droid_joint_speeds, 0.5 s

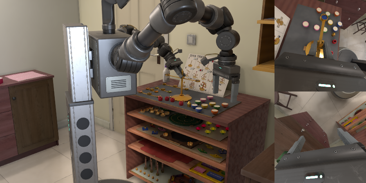R joints -12 127 11 118 -67 30 132, 382 -495 271, 0 0 -100, 0 100 0, 110. L joints 100 58 -109 109 -33 9 -98, 565 240 161, 33 -63 -71, -89 -46 0, 21. Torso joints 630. Base. Camera -263 -1435 619, 29 91 -29, 95 -30 -2

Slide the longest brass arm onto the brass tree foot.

[0.00, 0.00, 0.00, 0.00, 0.00, 0.00, 0.00, 0.00, -0.40, -0.08, -0.05, -0.18, 0.28, -0.10, -0.26, 0.87, 0.000, 0.000, 0.000, 0.000]
